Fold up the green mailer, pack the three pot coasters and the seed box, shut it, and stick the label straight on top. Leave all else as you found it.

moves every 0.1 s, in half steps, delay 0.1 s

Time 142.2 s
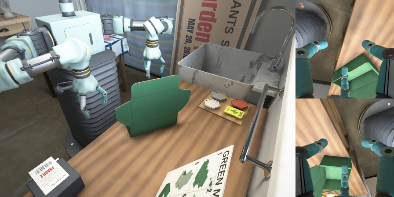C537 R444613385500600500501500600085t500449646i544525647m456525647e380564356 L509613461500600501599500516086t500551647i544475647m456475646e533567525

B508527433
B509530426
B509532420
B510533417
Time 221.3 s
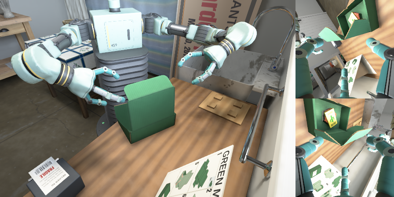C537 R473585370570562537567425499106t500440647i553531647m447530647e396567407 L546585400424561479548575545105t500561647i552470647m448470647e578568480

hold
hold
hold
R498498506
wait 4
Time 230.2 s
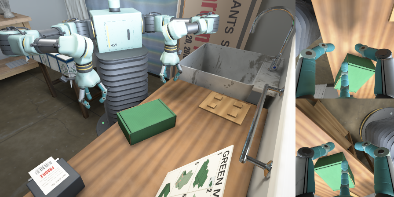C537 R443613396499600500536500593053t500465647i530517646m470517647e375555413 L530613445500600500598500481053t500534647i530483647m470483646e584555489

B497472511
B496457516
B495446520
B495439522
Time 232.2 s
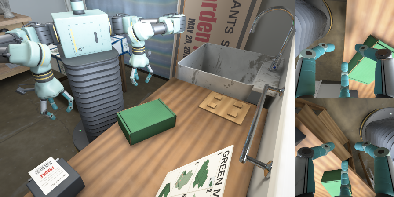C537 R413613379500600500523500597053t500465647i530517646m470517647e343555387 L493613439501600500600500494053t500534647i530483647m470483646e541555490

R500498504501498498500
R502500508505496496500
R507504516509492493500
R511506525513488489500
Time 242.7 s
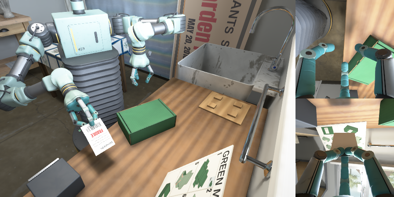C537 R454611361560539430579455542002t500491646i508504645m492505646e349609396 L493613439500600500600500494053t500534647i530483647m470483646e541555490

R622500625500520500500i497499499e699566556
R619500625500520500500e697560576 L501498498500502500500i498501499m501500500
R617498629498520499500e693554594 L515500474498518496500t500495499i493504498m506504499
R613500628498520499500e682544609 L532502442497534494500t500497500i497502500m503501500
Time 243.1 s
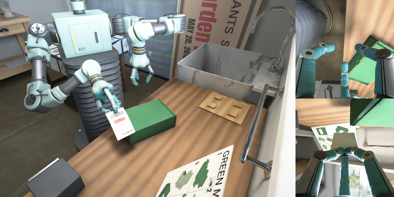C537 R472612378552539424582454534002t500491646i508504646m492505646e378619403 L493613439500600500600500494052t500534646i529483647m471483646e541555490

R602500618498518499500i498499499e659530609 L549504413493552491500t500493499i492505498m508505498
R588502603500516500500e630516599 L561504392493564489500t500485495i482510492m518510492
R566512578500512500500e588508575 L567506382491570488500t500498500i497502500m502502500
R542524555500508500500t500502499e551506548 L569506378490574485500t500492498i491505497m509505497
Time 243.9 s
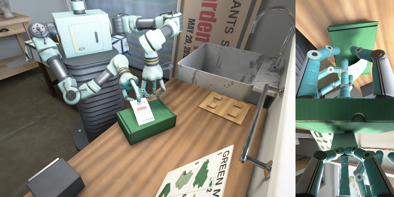C537 R492617401543539418586454524002t500491646i508504646m492505646e409627425 L510615410508599491579489440027t500523645i518490645m482490645e535552479

R491536511 L528516389491564488500t500501501i503498502m497498502
R492536509 L495524397492550490500t500495498i493504497m507504497
R493534508 L455532414494532494500t500502502i504498502m497498502
R493534508 L425536430496518495500t500502501
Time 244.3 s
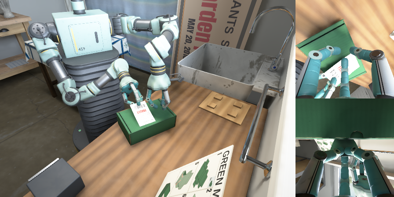C537 R491623402543539418586455524002t500491646i508504646m492505646e407629426 L517618393509598484554481418024t500521645i516490645m483490645e529554471

R494524506 L415534448i505497502
L422528463
L446518478
hold
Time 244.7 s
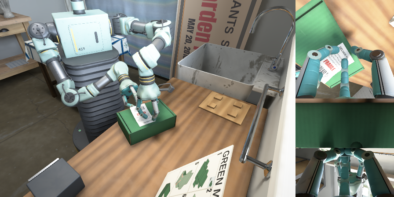C537 R491627403543539418586454524002t500491646i507504646m492505646e405631427 L505624383510598482546479414029t500523646i519489646m481489647e520558461

Rm504497498
L493500500
hold
hold
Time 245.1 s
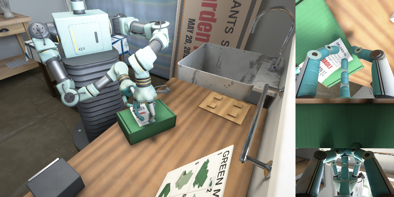C537 R491628403543539418586454524002t500491646i507504646m492505646e405631427 L503625382510598482546479414029t500523646i520489646m481489647e518559459

R496500500500496500500 L492508502
R494498499500494500500 L487518502
L487526502
L490526501
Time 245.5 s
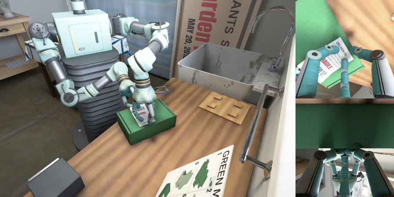C537 R491628403544539419585454525002t500491646i507505646m492505646e405631426 L502626382510598482547479414029t500523646i520489646m481489647e518559459

hold
R496498500 L496516500
Lm498498501
Lm497498501
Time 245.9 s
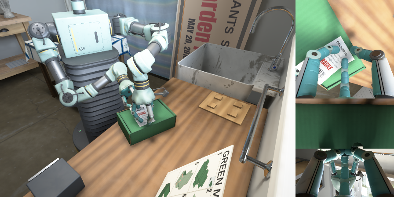C537 R491628403545539420585454526002t500491646i507504646m492505646e404631425 L501628382510598481547479414028t500523646i520490646m482490646e518561459

Li500498501
L497512501i500498502m496498502
Lm496497502
hold
Lm496497502
Li500497502m495497503
R497496501
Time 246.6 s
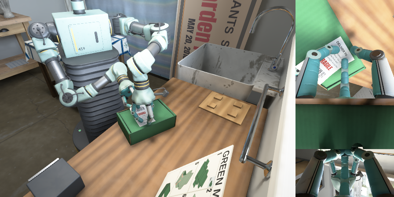C537 R490628403545539420585454526002t500491646i508504646m492505646e404631425 L501628382510598482547479414028t500523646i520490646m482490645e518561458

R500494504t500499500i500500499m502499499 Lm495496503
R502492508t500497500i503501500m498501499 Li500497503
R501492510t500495501i505503501m496502500e508494498 Lm494496503
R500492512t500495501m495502500e505496499
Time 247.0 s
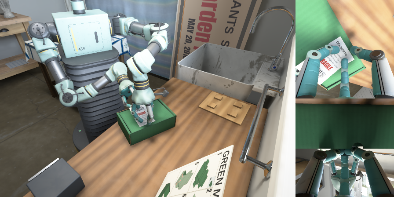C537 R490628403545539420585454526003t500490646i508504645m492505646e404631425 L501627382510598482547479414029t500523646i519489646m482489646e518560458

R497494512t500495501i506505502 Li501497502
R496494511t500495501i506506502m498501501
Rt500495501i506507502 Li502497502m494497502
Ri504505502
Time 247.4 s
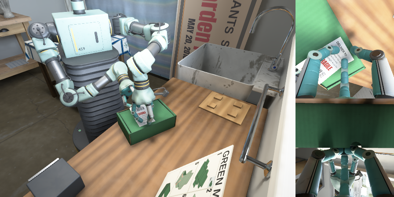C537 R491627403545539420585454526011t500486646i511505646m487507646e405630425 L501627382510598482547479414029t500523646i519489647m481489647e518560458

Li503497502m494497502
Ri499499500
hold
Rt500501499i498498499 Li504497502m494497503
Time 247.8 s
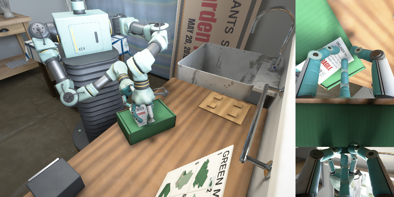C537 R491627404545539420585454526017t500483647i514509647m487507647e405630425 L501627382510598482547479414029t500523646i518489647m481488646e518560458

hold
R496498502t500502499 Li505497502
Lm493497502
hold
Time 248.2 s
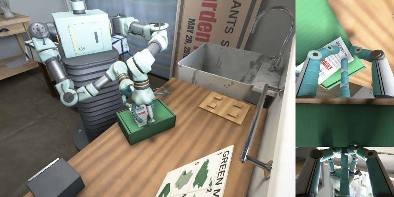C537 R491627404545539420585454526015t500483647i513508647m487507647e405630425 L501627382510598481546479414029t500523646i519489647m481489647e518560458

Rt500502499
Rt500503499 Lm492497503
Li505496502
Rt500502500
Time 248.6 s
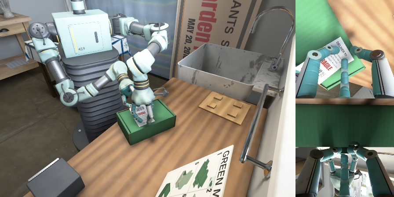C537 R491627404545539420585454526014t500484646i513508647m487507647e405631425 L501627382510598481546479414029t500523646i519489646m481489646e518560458

Rt500500501 Li506496502
hold
Rt500499500
Lm491496503
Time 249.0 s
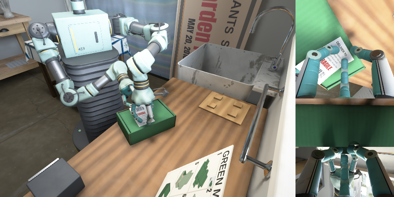C537 R490627405545539420585454526013t500486647i513508647m487507647e405631426 L501627382510598481546479414029t500523646i519489646m481489646e518561458

Li506496503
hold
R497498498
Lm491496504
Lm490496504
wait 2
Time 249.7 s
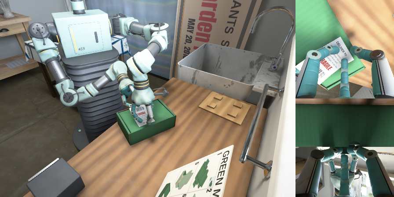C537 R490627404545539420585454526014t500485647i513508647m487507647e405631425 L501627382510598481546479414029t500523646i519489646m481489646e518561458

R493498508
R487498518t500498500i501501500m499501500 Li507496503
R482498531
R476496537t500496500i504502500m497502500
R468494527 Lm489496504
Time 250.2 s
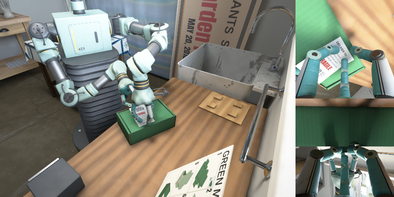C537 R489627406545539420585454526016t500484647i513508646m486508647e404632427 L501627382510598481546479414029t500523646i519489646m481489646e518561458

R461490512t500497500i504502500m497502500 L498512503i507496504
R454486492t500497500i503502500m497502500 L495498509
R449484477t500496500i503502500m496502500e461504475 L490486517m489496504
R447482467t500496500i504502500m496502500 L478486541
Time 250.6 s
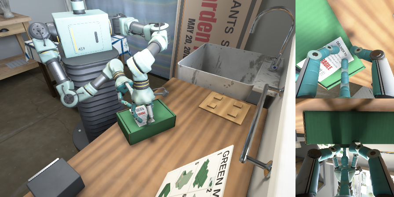C537 R484626409545539420585454526024t500480647i517510646m483510647e402635430 L501627382510598481546479414030t500523646i519489647m480489647e518560459

R447480464t500497500 L467494560
R448476463t500496500i504502500m496502500 L471508557i502498500m498498500
R448474463t500496500i503502500 L480522539i497501498m501499499
R452474460t500495500i504502500m495503500 L491522520i495503497m504500498
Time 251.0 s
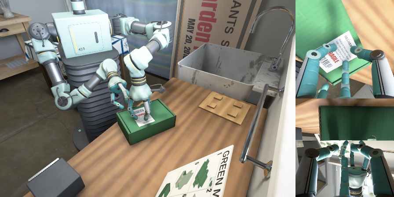C537 R477624404545539420585454526032t500476647i521512646m479512647e395636425 L497626388510598481546479414041t500523646i526485650m471486650e521559462

R453474458 L495520509i495502497m505499498
R456472456t500495500i505503500m495503500e460484461 Li496500498m505498499
R458470457 Li496499499m505497500
R458468457t500495500i505503500m496503500 Lm505497501
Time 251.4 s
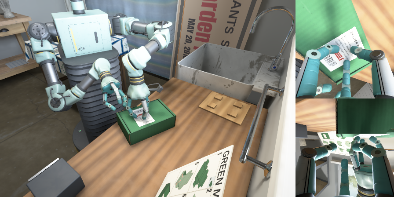C537 R470620398545539420585454526043t500470647i525514646m474515647e389635421 L496628390510598481546478414033t500523646i521490646m474491646e522560463

R457468459 Lm505496501
R457468459t500495500i504502500m496503500 Li499498501m505495501
R458470457i503502500 L502508504m505495501
R458470457t500495500i505503500m495502500 L499496509m505494501
